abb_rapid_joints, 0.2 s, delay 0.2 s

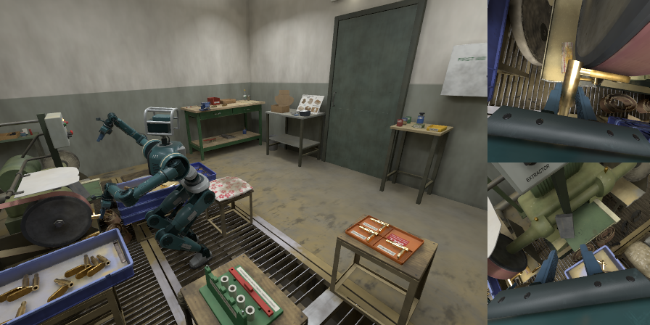R joints -32 91 83 102 -102 108 30, 370 -542 995, 57 -26 -78, -42 -91 0, 44. L joints 70 3 -91 83 -137 78 83, 501 -84 586, 46 -7 -88, -5 -100 5, 27. Torso joints 130. Base. Camera 466 1546 1437, -54 -76 -36, -81 59 -4
T_ROB_R: MoveAbsJ [-31.6,91.2,82.9,102.4,-101.6,107.8,29.9], vmax, fine, tool0;
T_ROB_R: g_MoveTo 43.7;
T_ROB_L: MoveAbsJ [70.3,2.7,-91.5,83.4,-136.6,78.0,83.4], vmax, fine, tool0;
T_ROB_L: g_MoveTo 26.7;
Set_torso [130.0];
Set_base [0.0,0.0,0.0];

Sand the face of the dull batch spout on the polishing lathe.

T_ROB_R: MoveAbsJ [-31.6,91.2,82.9,102.5,-101.6,107.8,29.9], vmax, fine, tool0;
T_ROB_L: MoveAbsJ [70.3,3.1,-91.3,84.0,-137.8,77.9,84.9], vmax, fine, tool0;
T_ROB_L: g_MoveTo 0.3;
Set_base [0.0,0.1,0.0];
